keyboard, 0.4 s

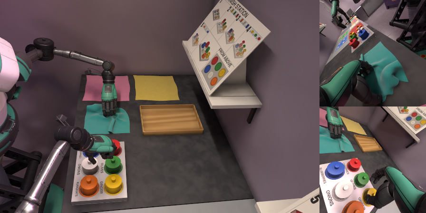R -141 767 613, 0 100 0, 78 0 63, 40, tips 15 20 124, 23 75 126, 6 75 125, -10 40 66, -21 39 59. L -191 899 1036, 1 100 1, -12 0 99, 71, tips 15 -4 124, 21 -91 125, 4 -88 125, -13 -89 121, -28 -91 109. Base. Camera 1694, 6 64 77, 100 -10 0

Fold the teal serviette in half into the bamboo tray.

L> z4 thumb 0 -7 1 index 0 6 1 middle 0 4 1 ring 0 3 0 little 0 3 0
